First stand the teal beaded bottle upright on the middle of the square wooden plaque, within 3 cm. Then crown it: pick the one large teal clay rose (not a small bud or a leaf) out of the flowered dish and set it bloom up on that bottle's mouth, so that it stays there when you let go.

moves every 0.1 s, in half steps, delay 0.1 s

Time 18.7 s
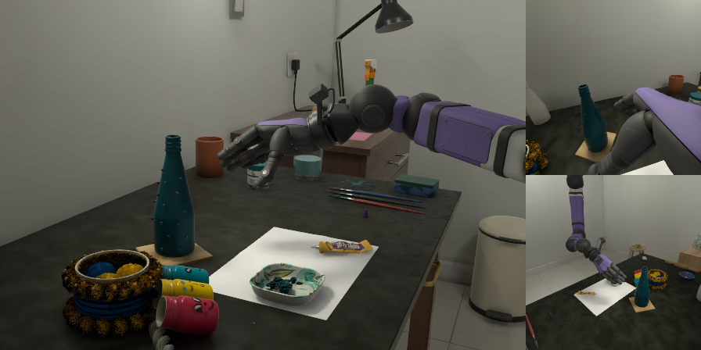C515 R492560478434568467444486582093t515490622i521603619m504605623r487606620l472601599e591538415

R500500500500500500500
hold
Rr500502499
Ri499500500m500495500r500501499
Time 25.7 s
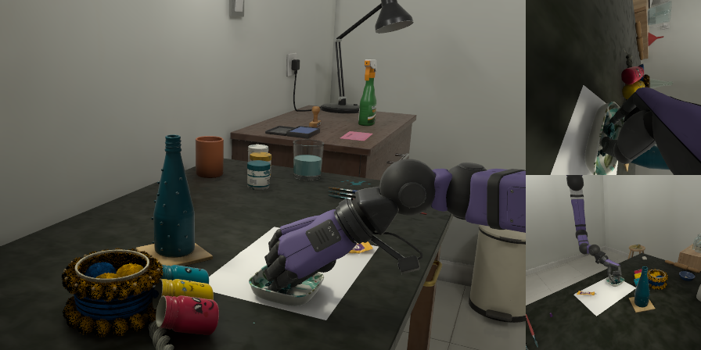C515 R511594444464576554418502442008t514529622i515567623m507536586r492531577l482532570e607544385

Ri500497500m500498496r500499496
hold
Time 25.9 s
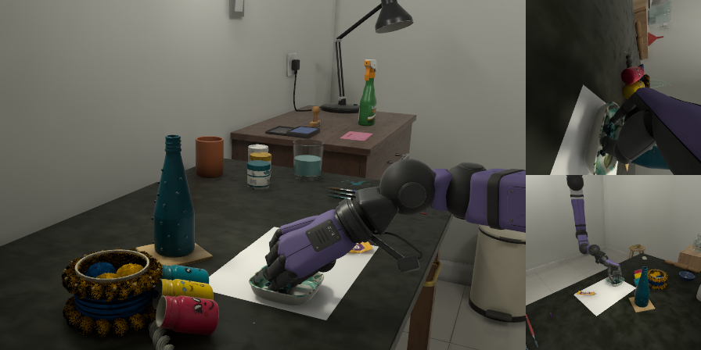C515 R511594444464576554418502442007t514529622i515567622m507535584r492531575l482531568e607544385

hold
R500496500t501503500m500500498r500500498l501500499
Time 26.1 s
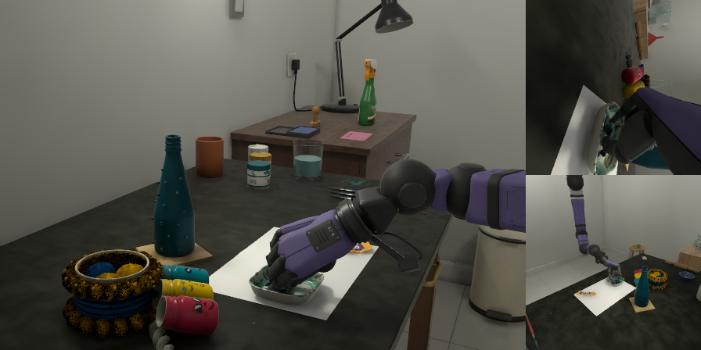C515 R511594444464576554418502442006t514529622i515566623m507534582r492530574l482531566e607544385

R501488499
R500466500
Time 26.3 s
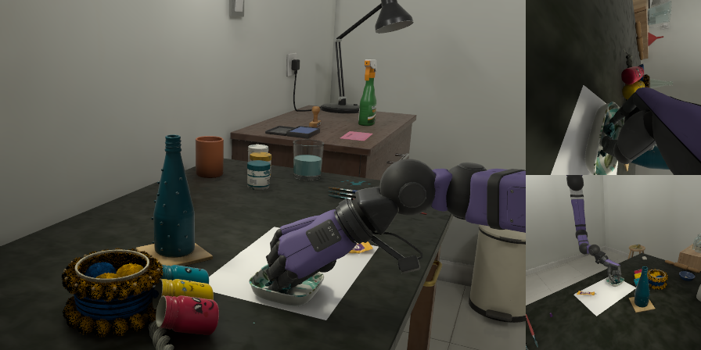C515 R511594444464577554418502442006t514529622i515566623m507534580r492530573l482531566e607544385

R499446501t501505499i501495499r500500498
R494426506
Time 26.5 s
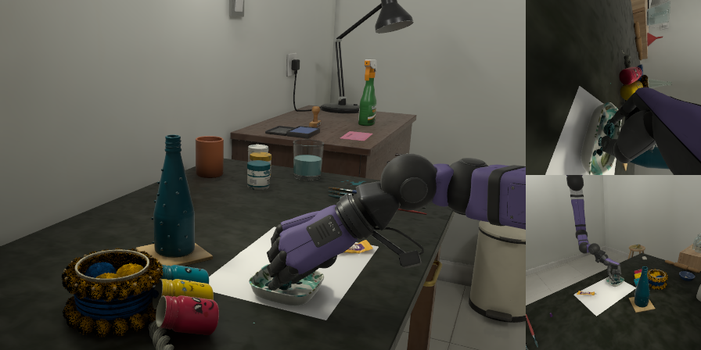C515 R511590444464576554418502442006t514529622i515566623m507534580r492530572l482531565e607544385

R489414508
R478408515499502501500
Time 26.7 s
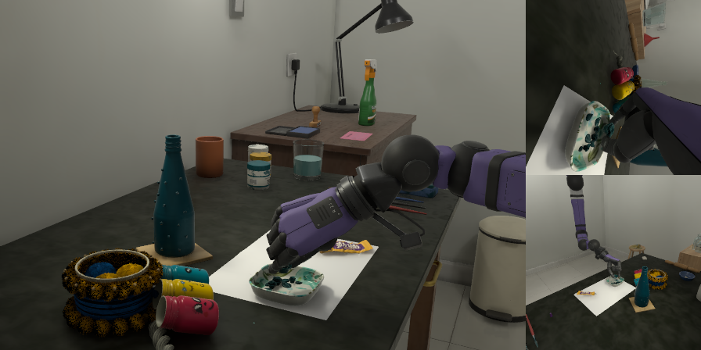C515 R510584444464576554418502442005t515529622i516566623m507534580r492530572l482531565e607544386

R466408525
R453410534500504500500
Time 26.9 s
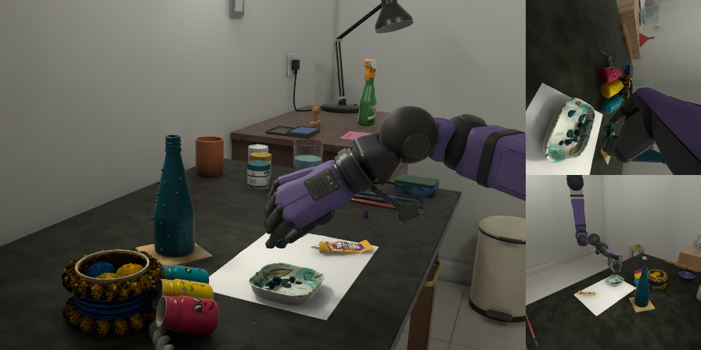C515 R508574446464576554418502443005t515529622i516565622m507534580r492530572l482531565e604544390

R444414540500504500500
R440416541499506499500
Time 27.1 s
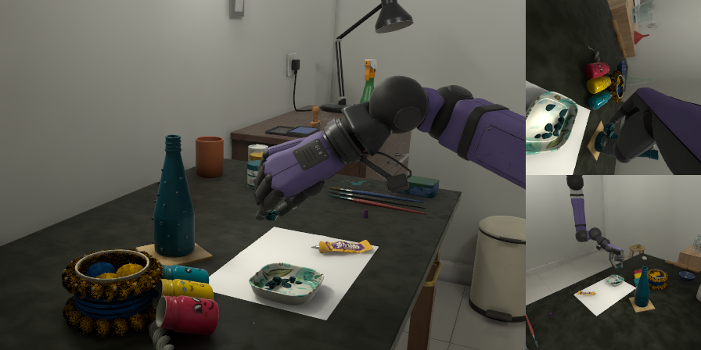C515 R504565449465576554417502444005t515529622i516565622m507534580r492530572l482531565e598543397

R438418542499506499500
R437418544500506500500
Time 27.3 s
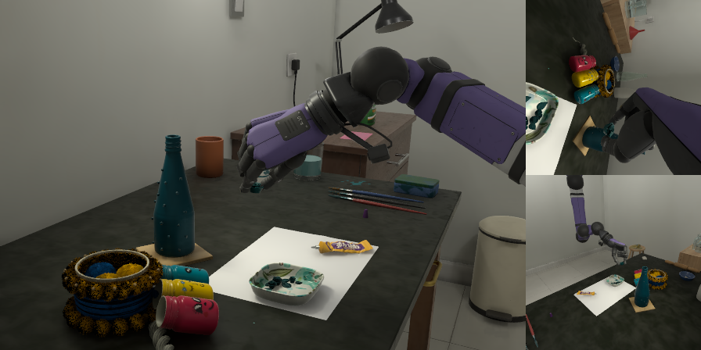C515 R498556454466576555416502446005t515529622i516565622m507534580r492530572l482531565e591540406

R437424544501506501500
R434432547
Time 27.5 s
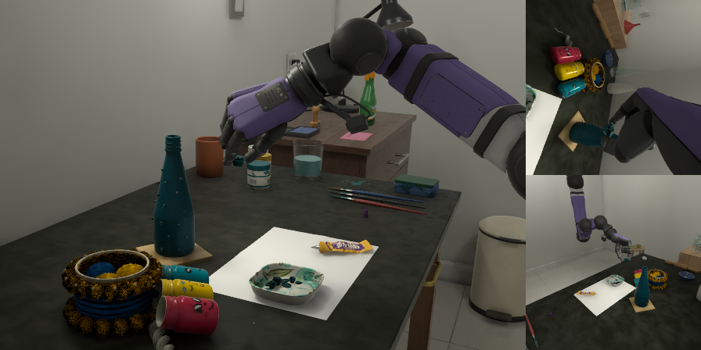C515 R491547459468576556415502448005t515529622i516565622m507534580r492530572l482531565e583536414

R432446548500504500500t499505499i500497500
R432466551
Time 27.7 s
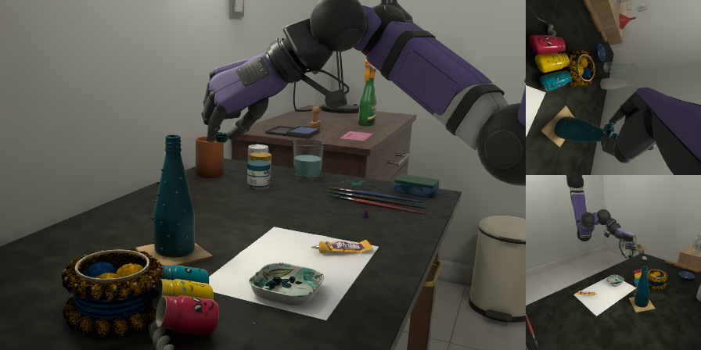C515 R484540464468576557414502449005t515529622i516565622m507534580r492530572l482531565e576531421

R434486549500502500500
R438504545
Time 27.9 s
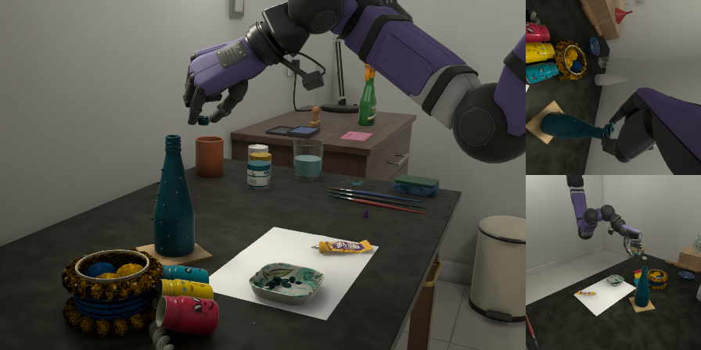C515 R477536469469576557413502450005t514530622i515566623m507534580r492530572l482531565e570526425

R445514538
R461518529
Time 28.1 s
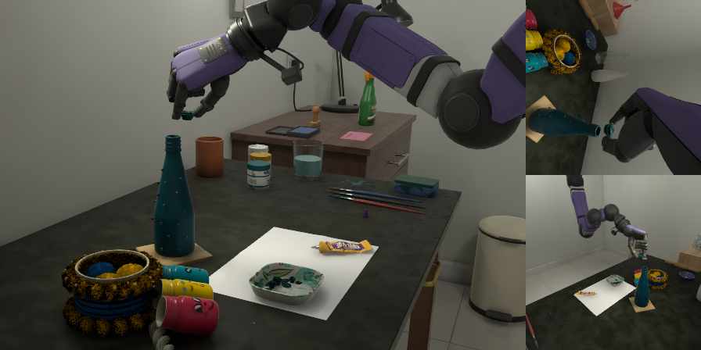C515 R470536474470576557413502450005t514530622i515566623m507534580r492530572l482531565e566523427

R477516519
R490510510
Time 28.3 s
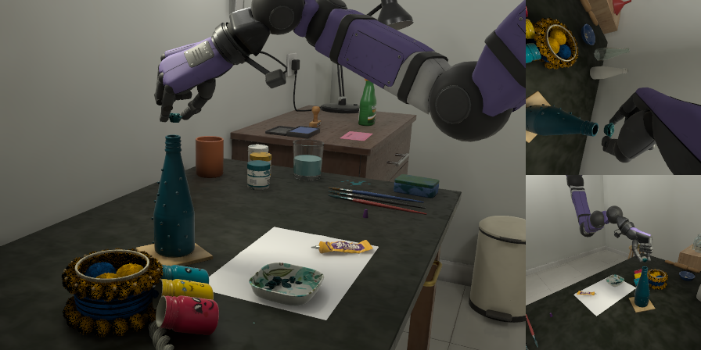C515 R465538477470577557413502450005t514530622i515566623m507534580r492530572l482531565e564521428

hold
R500500500500502500500
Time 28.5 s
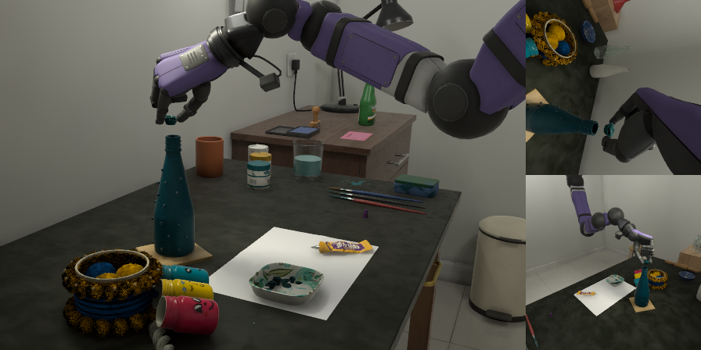C515 R464539479470576557413502450005t514530622i515566623m507534580r492530572l482531565e563521428

hold
hold
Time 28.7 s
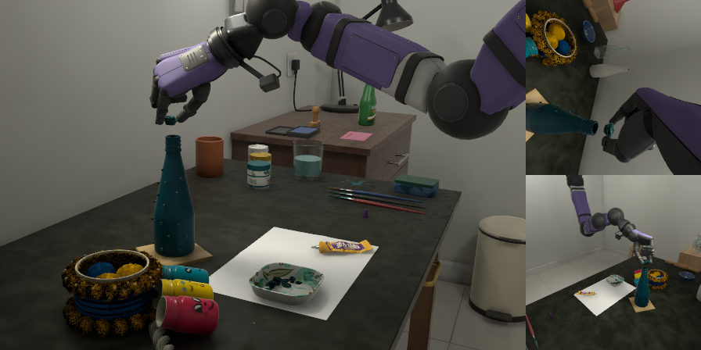C515 R464539479470576557413502451005t514530622i515566623m507534580r492530572l482531565e563521428

R503504500
R503508500
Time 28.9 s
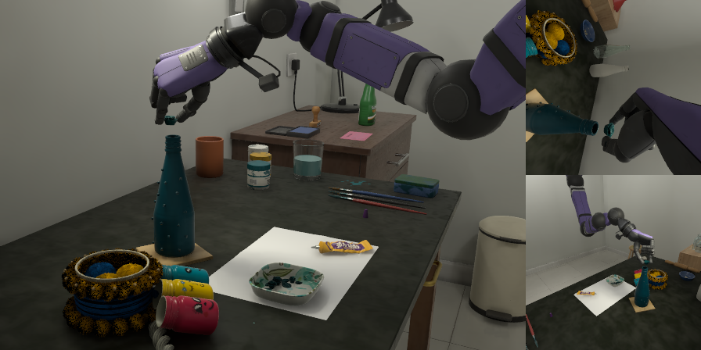C515 R464539479470576557413502451005t514530622i515566623m507534580r492530572l482531565e564521428

R504512502
R503514503
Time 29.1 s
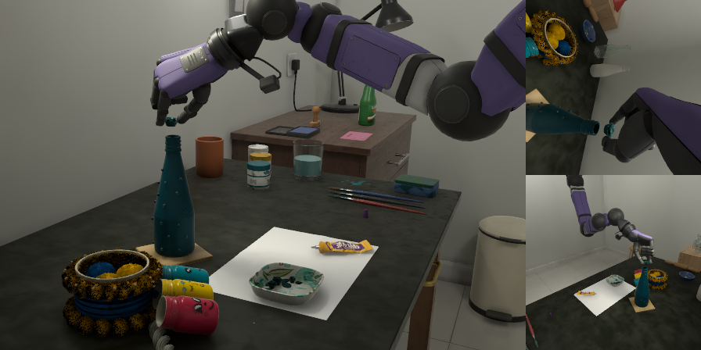C515 R464540479470576557413502451005t514530622i515566623m507534580r492530572l482531565e564521428

R503516503
R501514501
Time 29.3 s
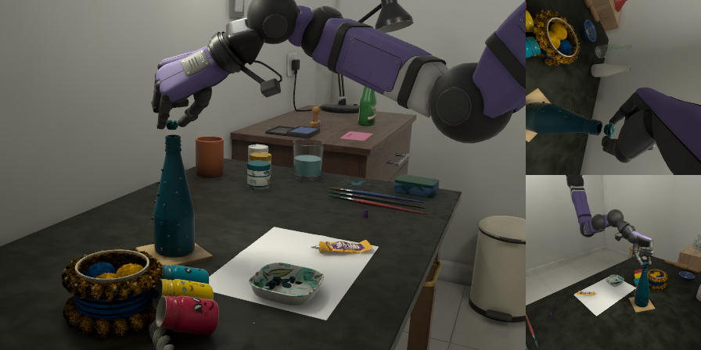C515 R465542479470576557413502451005t514530622i515566623m507534580r492530572l482531565e565522427

R500512500
hold
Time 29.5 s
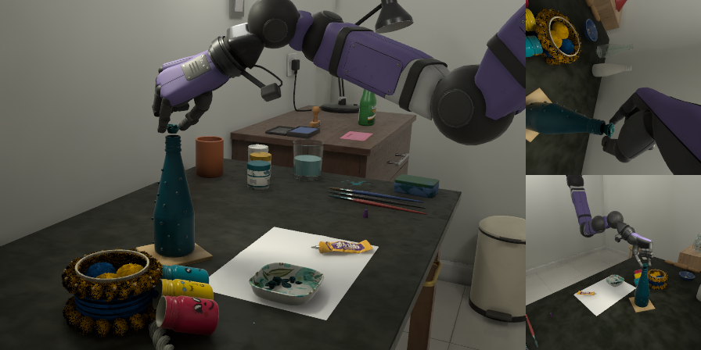C515 R465543479470576557413502451005t514530622i515566623m507534580r492530572l482531565e565523427

R500504500
hold
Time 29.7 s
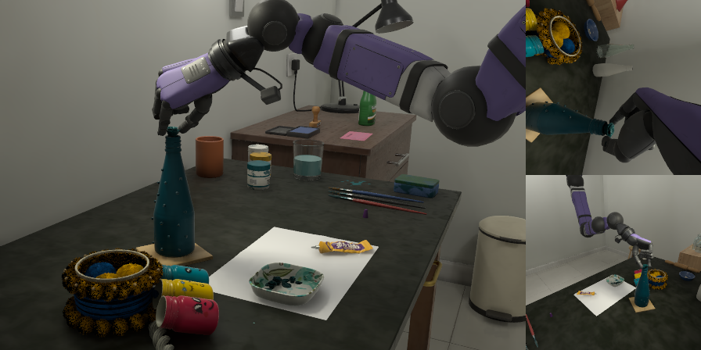C515 R465544479470576557413502451005t514530622i515566623m507534580r492530572l482531565e565523427

hold
hold
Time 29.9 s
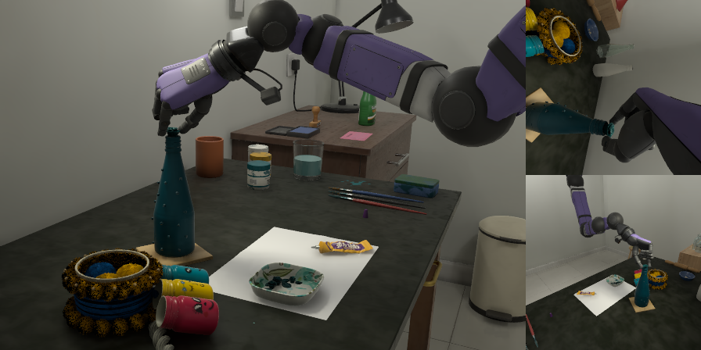C515 R465544479470576557413502451005t514530622i515566623m507534580r492530572l482531565e565523427

Rt500502500i500498500
Rt500499500i500499500r500499500
Rt500499500i500502500r500499500
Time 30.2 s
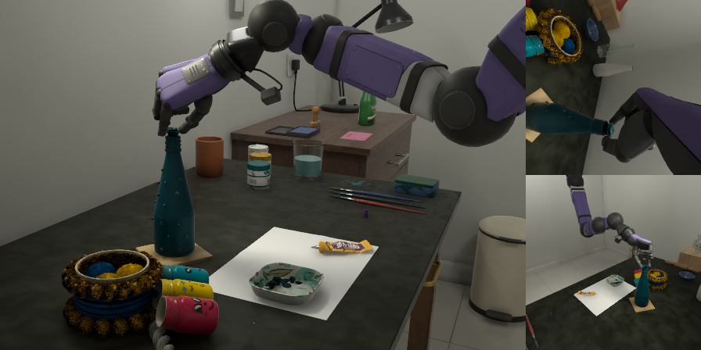C515 R465544479470576557413502451006t514529622i515566623m507534580r492530572l482531565e565523427

Rt500498499i500503500r500501500
Rt500497499i500505500r500501500
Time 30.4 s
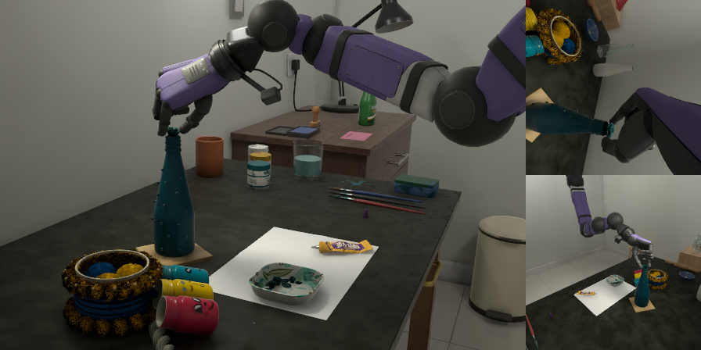C515 R465544479470576557413502451007t514528623i515566623m507534580r492530572l482531565e565523427

Rt501492500i500507500m500501502r500501501l500500502
Rt501494500m500501503r499500503
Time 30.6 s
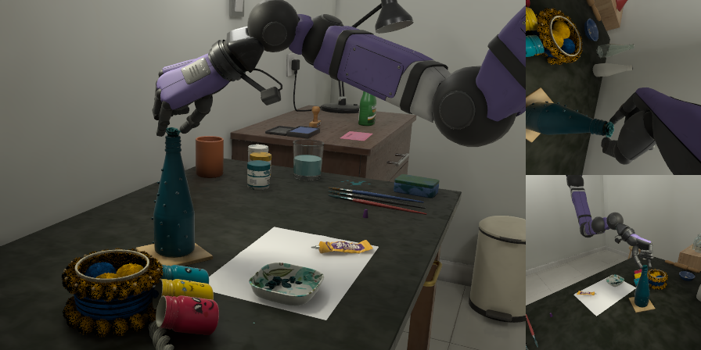C515 R465544479470576557413502451009t513527622i515569623m507534580r492530572l482531565e565523427

Ri500503500m500501505r499501503l500501502
Rm500501504r499501503l500501502
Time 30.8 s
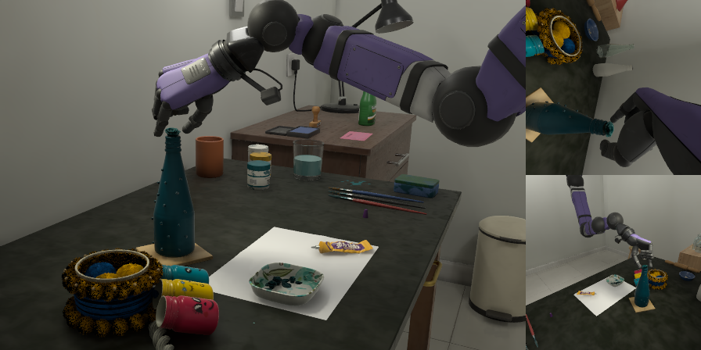C515 R465544479470576557413502451017t514522622i515573623m507535581r492531574l482531566e565523427

Rr500501503l500501502
Rm499501502r500500502l500501502
Rl500501502
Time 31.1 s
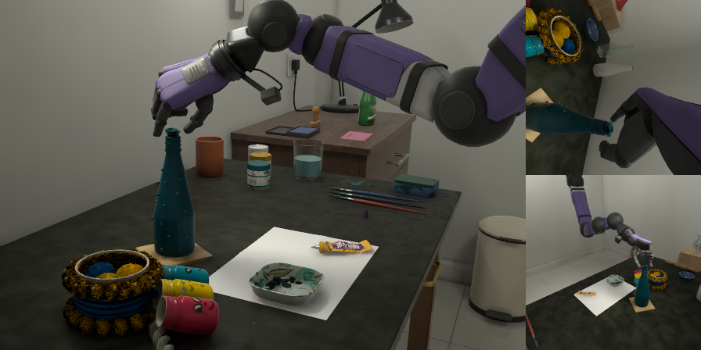C515 R465544479470576557413502451018t514521622i515574623m507536585r491531577l482532568e565523427

R500496497t501493500i500507500l500500502
R503490494t501486500i500514499m500500501
R507478485501500501500
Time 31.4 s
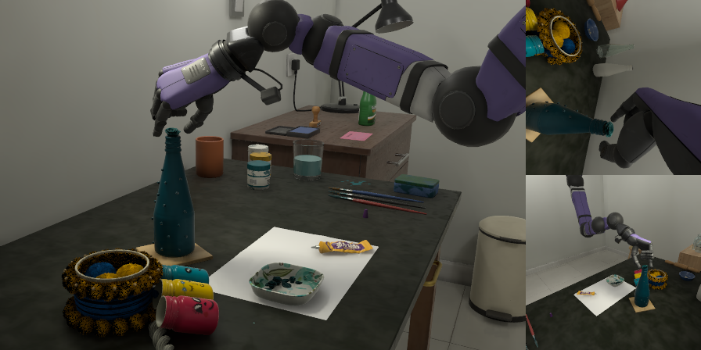C515 R465543479470576557413502451020t515520622i515575623m506536586r491531578l482532569e565523427

R515464475
R522456457506500503500
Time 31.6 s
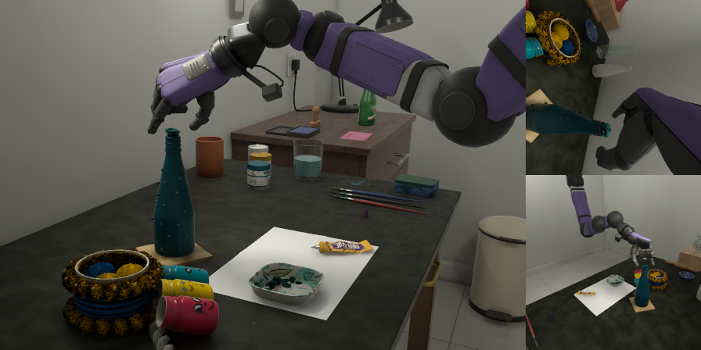C515 R466541478470576558413502451035t515510622i515585623m506536587r491531578l482532570e565523426

R532454438511500506500
R541460422513500507500
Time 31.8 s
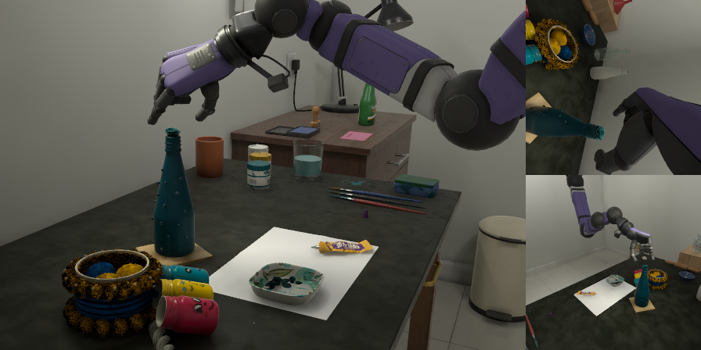C515 R468535472468574560413502451039t515508622i515588622m506536587r491531578l482532570e568526423

R543462417515500507500
R535468430514500506500
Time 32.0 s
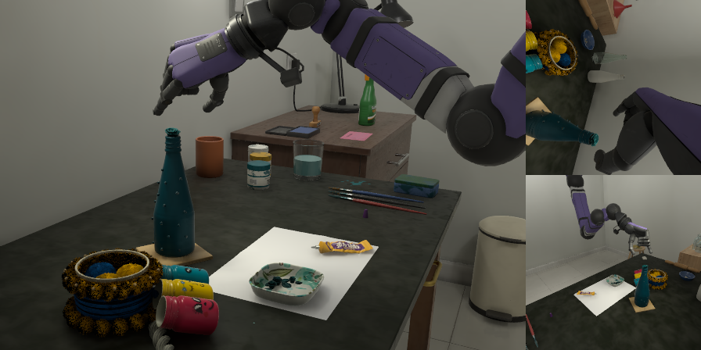C515 R472532466467571562413502451039t515507622i515588622m506536587r491531578l482532570e569529420

R527478450510500504500
R513486473506500503500
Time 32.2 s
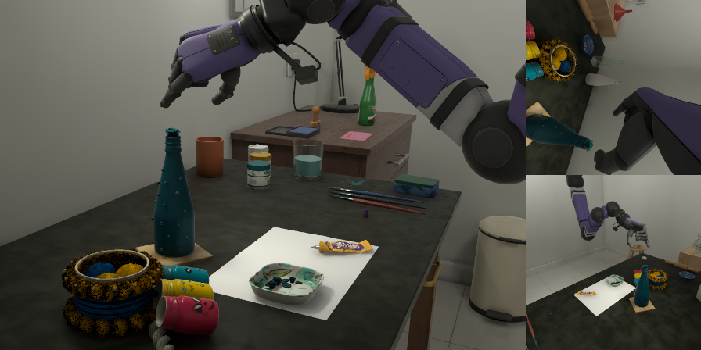C515 R476528458465566566413503452039t515507622i515588622m506536587r491531578l482532570e573532415

R504494490
hold
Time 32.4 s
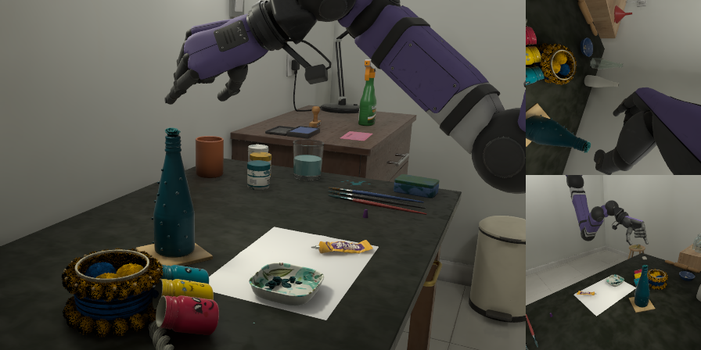C515 R478526455464564568413503452039t515507622i515588622m506536587r491531578l482532570e574534413

hold
hold
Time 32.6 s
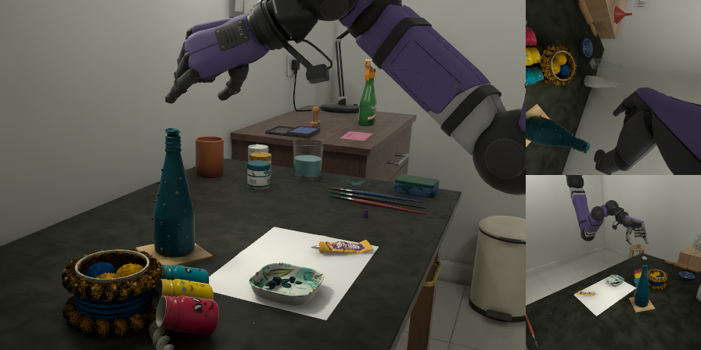C515 R478526455464564568413503452039t515507622i515588622m506536587r491531578l482532570e574534413

hold
hold
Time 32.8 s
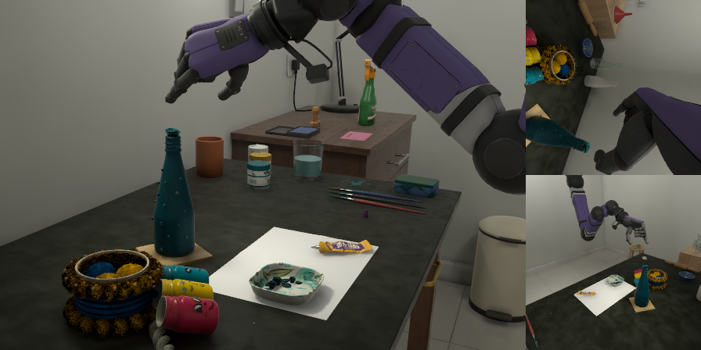C515 R478526455464564568413503452039t515507622i515588622m506536587r491531578l482532570e574534413

hold
hold
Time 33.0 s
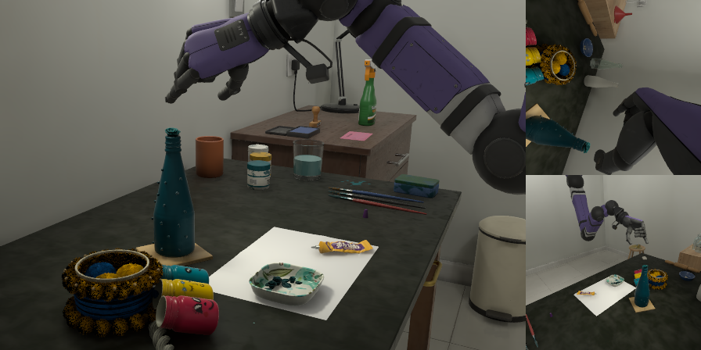C515 R478526455464564568413503452039t515507622i515588622m506536587r491531578l482532570e574534413

hold
hold
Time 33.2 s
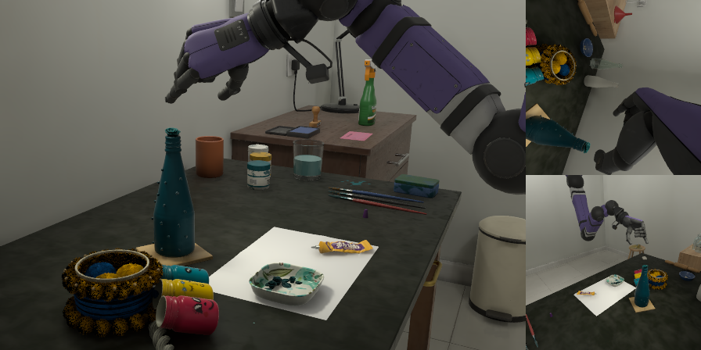C515 R478526455464564568413503452039t515507622i515588622m506536587r491531578l482532570e574534413

done
